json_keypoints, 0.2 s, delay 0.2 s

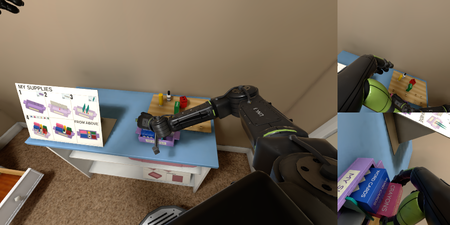R 538 -131 845, 54 -41 -73, 59 81 -2, 67, tips 15 6 125, 24 88 125, 6 88 125, -11 42 56, -22 42 51. L 440 82 1391, -12 -77 -62, -99 7 11, 96, tips 15 12 123, 21 -106 124, 4 -106 125, -13 -107 122, -28 -104 102. Base. Head -25 48. Camera 95 -34 1423, 60 -29 -75, -43 -90 0
{"right": {"points": [472.4, -82.1, 933.1, 512.0, -166.3, 845.8, 563.1, -96.1, 844.3], "thumb": [15.1, 6.0, 124.6], "index": [24.2, 87.8, 125.5], "middle": [6.3, 87.9, 125.2], "ring": [-10.5, 42.3, 55.8], "little": [-22.0, 41.8, 50.9]}, "left": {"points": [455.1, 175.1, 1465.4, 382.9, 86.2, 1397.3, 497.9, 78.1, 1384.7], "thumb": [15.0, 12.0, 123.1], "index": [21.1, -105.7, 124.2], "middle": [4.0, -106.2, 125.3], "ring": [-12.6, -106.9, 121.5], "little": [-28.1, -104.4, 102.2]}, "base": [0.0, 0.0, 0.000], "head": [-0.443, 0.839]}

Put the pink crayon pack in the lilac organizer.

{"right": {"points": [472.1, -82.2, 935.0, 516.0, -160.6, 847.5, 558.7, -101.8, 846.4], "thumb": [15.0, 11.0, 124.6], "index": [24.1, 85.8, 125.5], "middle": [6.3, 85.0, 125.3], "ring": [-10.8, 42.6, 55.6], "little": [-21.3, 41.0, 51.4]}, "left": {"points": [455.2, 175.3, 1465.4, 383.0, 86.4, 1397.3, 498.0, 78.3, 1384.6]}, "base": [0.1, -0.1, 0.000]}
